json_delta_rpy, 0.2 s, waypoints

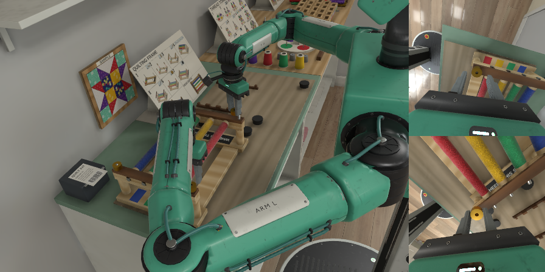R 491 -158 1009, 0 -1 -100, 83 -56 0, 29. L 510 197 1016, 0 0 -100, 100 1 0, 48. Base. Camera 159 780 1677, 35 -71 -61, -92 -37 -10

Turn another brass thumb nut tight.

{"right": {"position": {"x": -7.3, "y": -14.3, "z": -9.3}, "grip": 0.00}, "left": {"position": {"x": 0.5, "y": -2.0, "z": -23.3}, "rotation": {"roll": 0.1, "pitch": 0.1, "yaw": -0.2}}, "base": {"forward": -0.1, "left": -0.1, "turn_left": 0.0}}
